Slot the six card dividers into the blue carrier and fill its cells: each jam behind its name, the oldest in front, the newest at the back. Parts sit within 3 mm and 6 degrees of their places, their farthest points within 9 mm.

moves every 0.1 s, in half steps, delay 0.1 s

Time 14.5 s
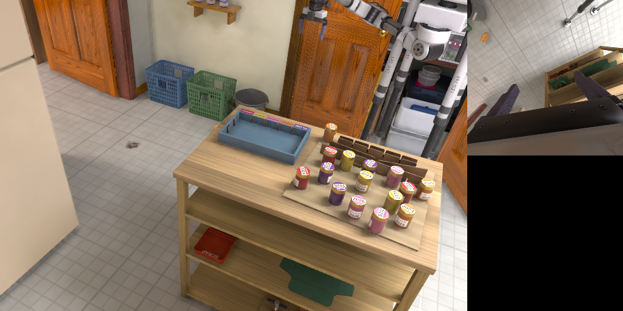C536 R606667729500600500577500436110e686643753

hold
B503498502
B511492509
B523484518
B536476526
B545470533
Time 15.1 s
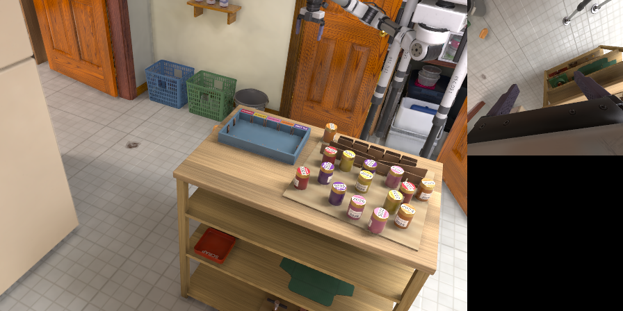C536 R597667720500600500580500439110e675643747

B552466538
B555464542
B556464542
B554465540
B548469536
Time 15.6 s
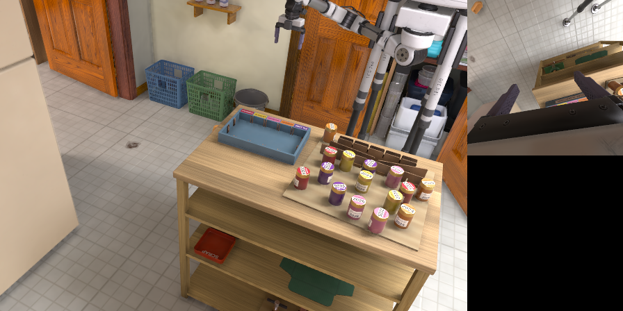C536 R568667686500600500587500451110e642643723

B540474530
B529480522
B518488513
hold
hold
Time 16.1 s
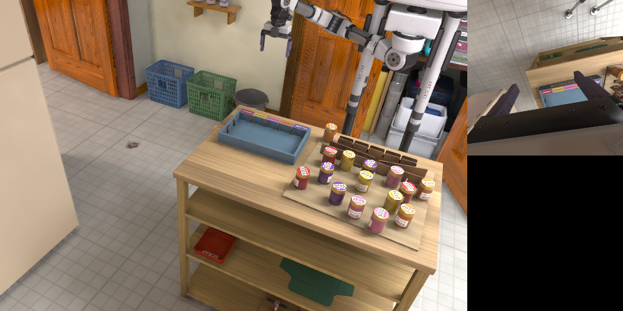C536 R555667667500600500590500457110e627643709

hold
hold
hold
hold
hold
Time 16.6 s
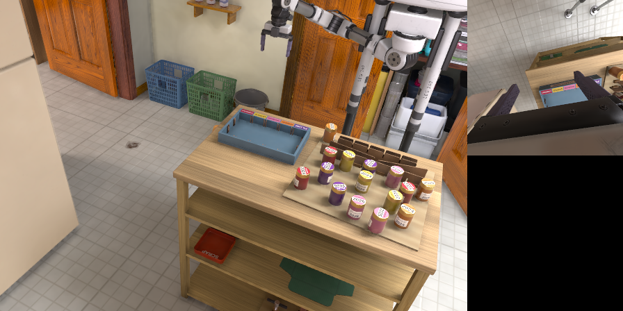C536 R556667667500600500590500457110e627643710

hold
hold
R512504488500494500460e499514502
R526510473500488500460e496532500
R540518457500482500460e498540504
R532516466500486500460
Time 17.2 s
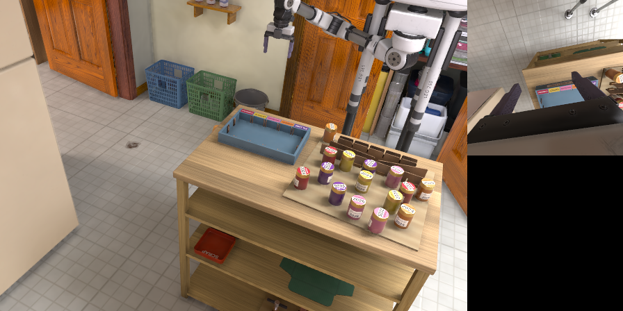C536 R560669663500600500593500464087e627648710

R516506485500494500460
R503500499500500500460
R499500502498500499460
R500500500501500498460
R500500500501500498466
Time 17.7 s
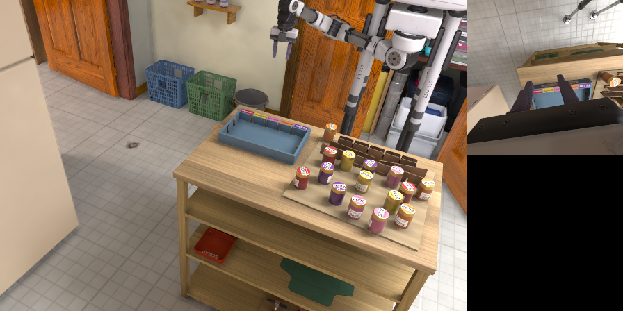C536 R562670661500600500594500466033e627649710

R500500500500500500500
hold
R500500500
hold
hold
R502504486500496500500
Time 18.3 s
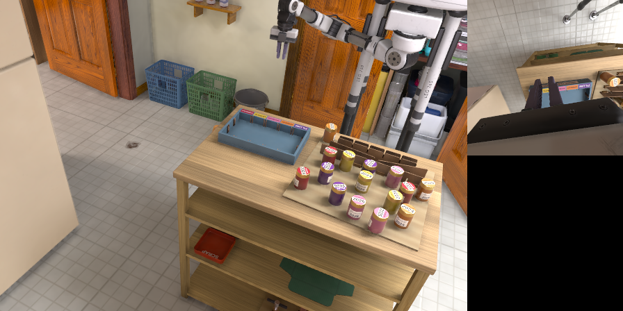C536 R562670661500600500594500466014e627649710

R505508467500492500500e493484492
R510514436500484500500e495458491
R517518413500478500500e495436487
R525524397500474500500e491426478
R528526394500474500500e483442470
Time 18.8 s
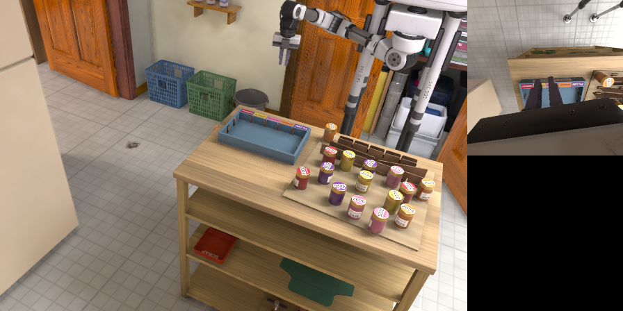C536 R566673644500600500598500480014e625639707

R535526395500472500500e472474465
R539526395498472499500e465500461
R544526397498472499500e461510457
R550528400498472499500e462512455
R555528402500470500500e464506454
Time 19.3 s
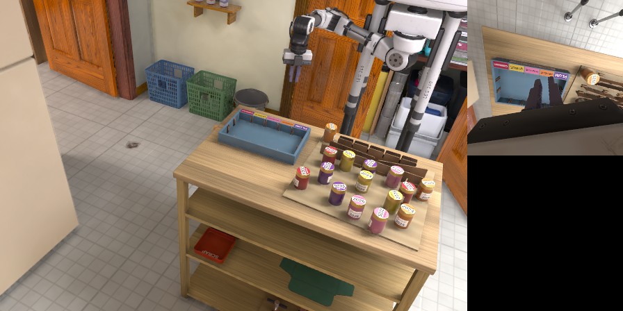C536 R576680618500600500600500504014e617637697

R558528406500470500500e465508452
R563528408500470500500e466508451
R568528413498470499500e467512449
R575528416498468499500e468510445
R578530420498468499500e469512443
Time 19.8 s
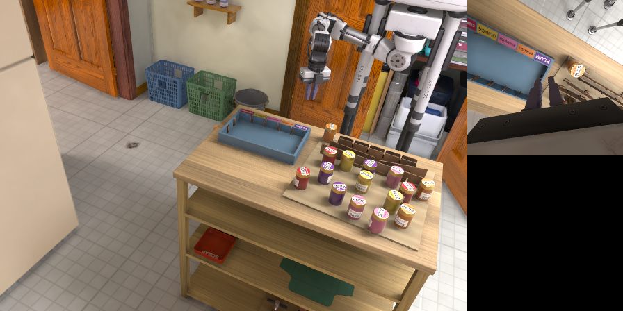C536 R592687596500600500595500530014e609638684

R582530426500468500500e471510440
R584530429500468500500e473508436
R588530436500468500500
R591530439498468499500
R595530445498468499500e480514431
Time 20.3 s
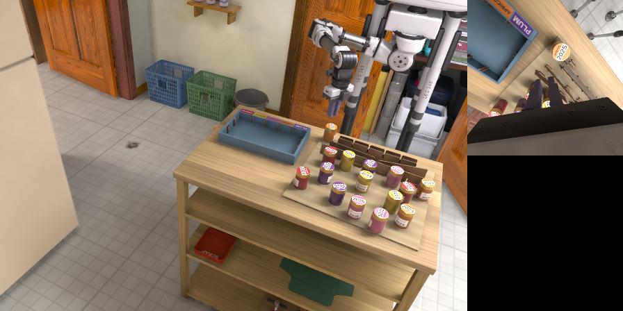C536 R614695579500600500583500556014e602641668

R598532452500466500500e482510425
R602532458500466500500e485508424
R604532463500464500500e487512425
R605532470498464499500e492512423
R601534479501466498500e495516422
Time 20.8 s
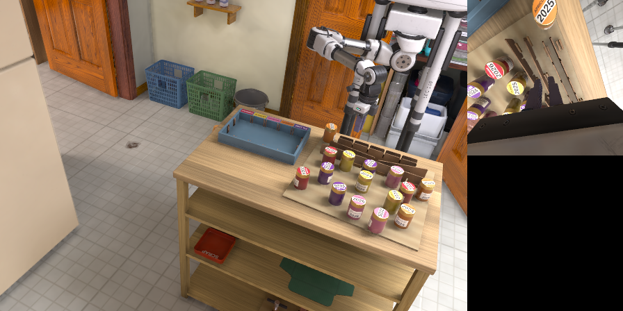C536 R639703568499600500563500578014e598644648

R585534485501472498500e496516434
R564536491498478499500e499518451
R541532497498486499500
R521524499500492500500
R507514499
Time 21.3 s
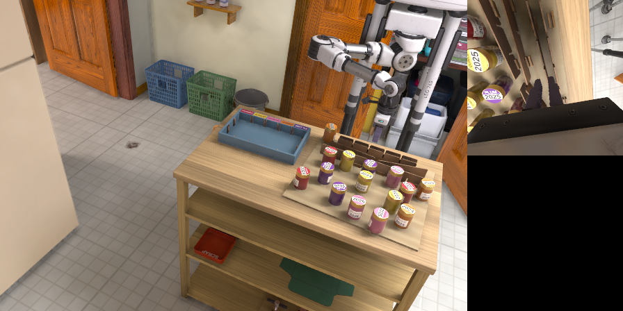C536 R654711566500600500548500588014e598647637

hold
hold
hold
R501522498
R502544496
R504558497
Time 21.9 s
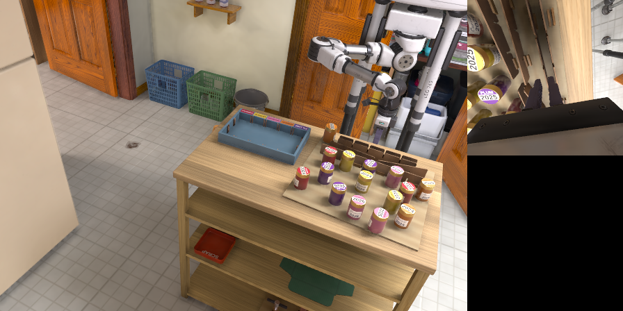C536 R654714566500600500548500588014e598650636

R501556498
R501546498
R500532500e502510496
R500516500
hold
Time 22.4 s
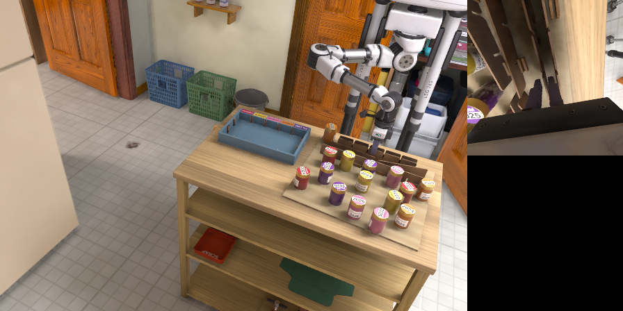C536 R654726566500600500548500588014e598655635

hold
R500498500500500500486
hold
hold
hold
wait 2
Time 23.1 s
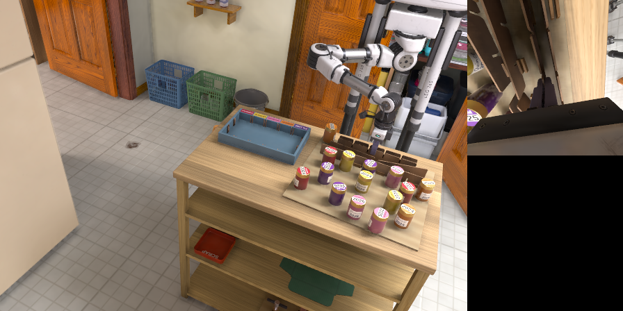C536 R654726566500600500548500588002e598655635

R500498500
R500484500
R500466500
R498434499
R493410501
R476404504e501450527
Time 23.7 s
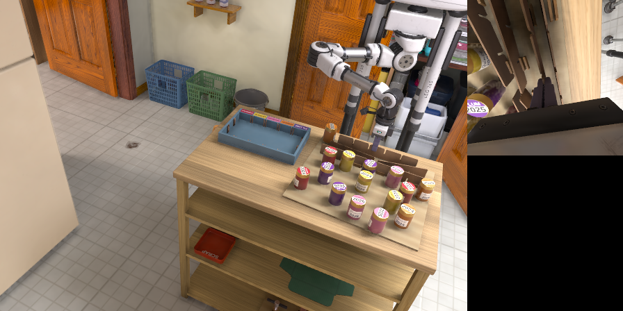C536 R654717565500600500548500588002e598649636

R456416508e500456542
R425444513e501474563
R401468517500498500500e502494574
R387490519e503504581
R385496518500498500500e506506571
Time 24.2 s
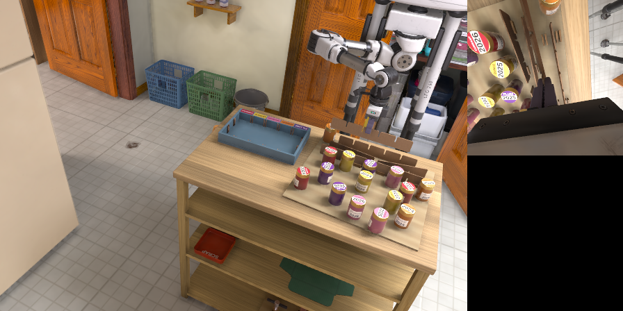C536 R638701568500600500547500588002e599644651

R384502520500498500500e508506557
R384500520
R384500520500498500500
R384500520e507504532
R383500518499498502500
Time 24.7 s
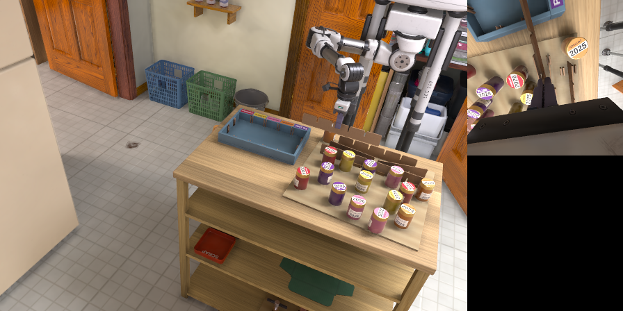C536 R609701573501600500546500589002e600646664

R383500518501498503500
R385500518e501506507
R385502518500498500500e500500500
R384502520500496500500e499502497
R384502520e497502488
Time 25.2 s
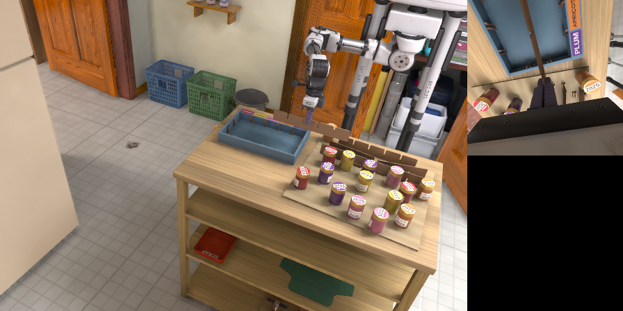C536 R580701578501600500544499590002e601647665

R387508519499498502500e494508480
R388516517499498502500e493508472
R388520517e492510465
R393524516e490512455
R412532513501498503500e494516462
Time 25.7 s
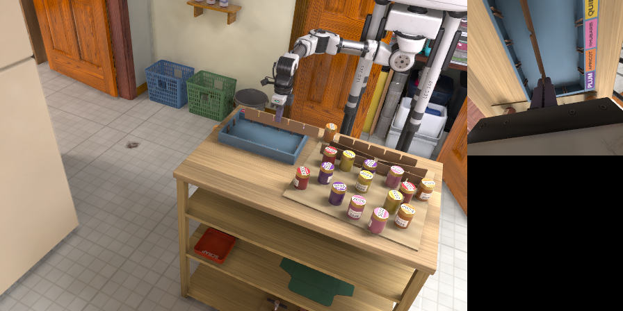C536 R551704583501600500542499591002e599650658

R436540509
R465538503
R485528499
R496514500
hold
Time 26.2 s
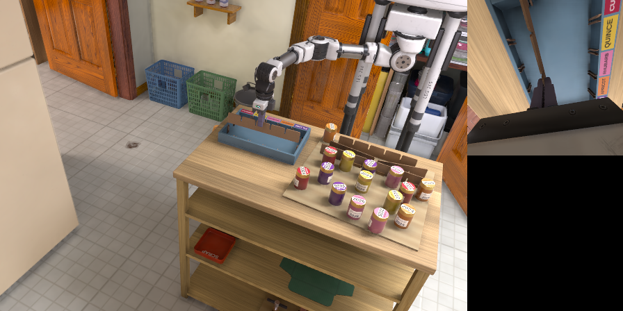C536 R540712585500600501542499591002e598654653

R501502498
hold
hold
R504504500497500496500
R506508501495500491500
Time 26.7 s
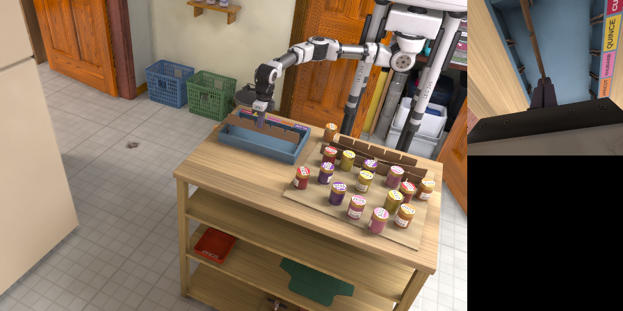C536 R540713585500600500542500591002e598654653

R504516502495500491500
R500520500
R497518501
R495512502
R496522503504500511500
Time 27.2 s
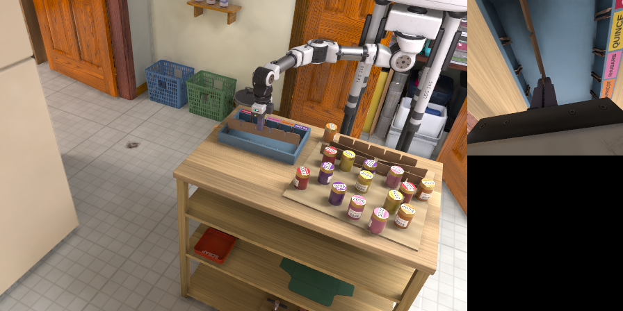C536 R540717585504600498542500591002e598657653

R500536500508500520500e502500514
R503538499507500512500
R503528499500500500500
R503522499496500494500
R500516500496500494500
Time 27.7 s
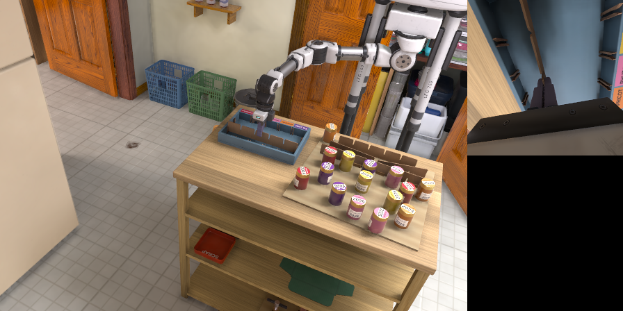C536 R540724585498600501542500591002e599659654

hold
R500506500
hold
hold
R500506500500500500521
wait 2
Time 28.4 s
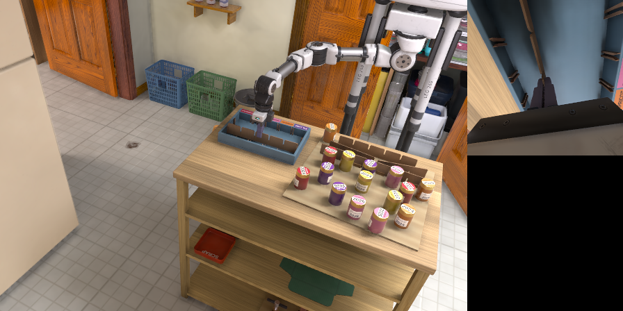C536 R540725585499600500542500591002e599660653

hold
hold
hold
R500490500
R500476500
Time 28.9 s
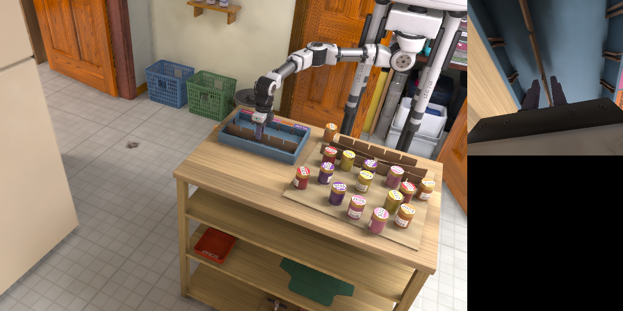C536 R540725585500600500542500591023e599660653

R509458500
R526446497
R554450493e504472533
R585468489501502498500e505476540
R605486488
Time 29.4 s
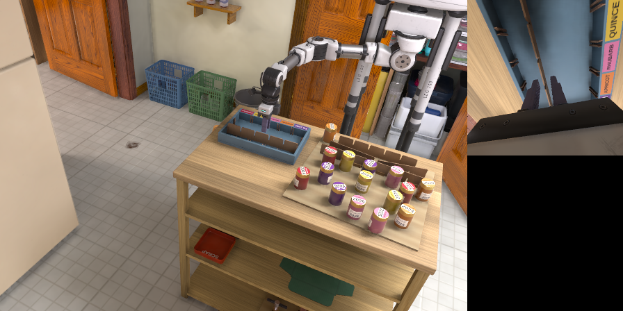C536 R550715584499600500542500591023e599654659

R615490486
R618490485500502500500
R618492485e506496529
R618494485e505494518
R618494485e503492508
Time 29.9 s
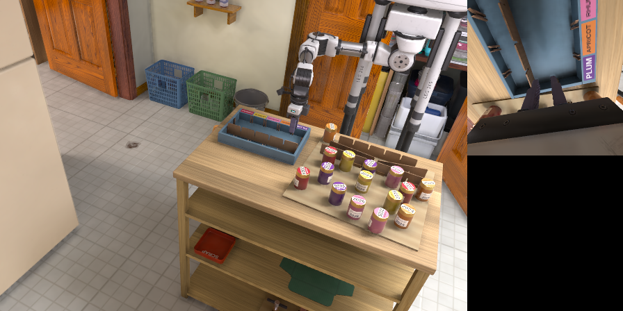C536 R579712580499600500543500590023e601653667

R618494485501502498500e501496507
R618492485e499496497
R618492485e497492492
R617492487499502497500
R615490486
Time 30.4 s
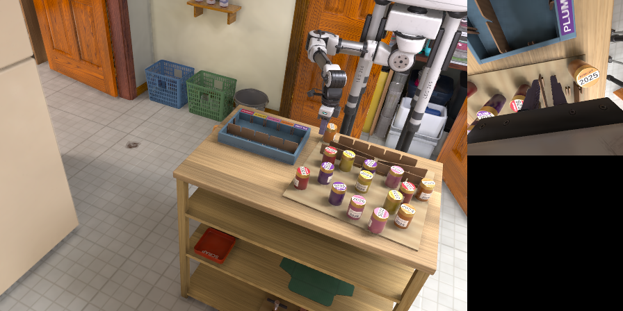C536 R608710577499600500545500589023e601651667

R616490484
R616494484e490492451
R616494484501502498500
R615492486
R615492486500502500500
